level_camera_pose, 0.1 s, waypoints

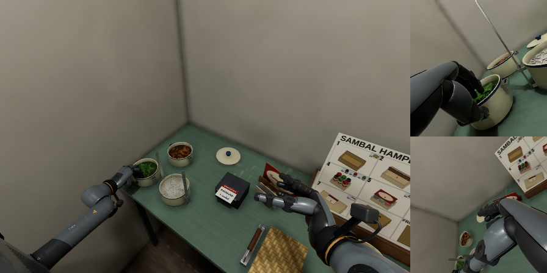R 141 379 264, -74 19 64, 66 41 63, 96, tips 17 -13 122, 29 106 123, 6 107 125, -18 107 121. L -339 757 598, 25 84 49, -30 55 -78, 26, tips 17 -25 123, 25 -68 124, 6 -68 124, -14 -68 121. Base. Camera 1627, -2 65 76, 100 3 0
R535595316426519564566541563096t500500500i500500500m500500500r500500500 L415689400525584549470555422026t500500500i500500500m500500500r500500500 B500500500

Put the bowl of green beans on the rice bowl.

L415691400526584549469555422026
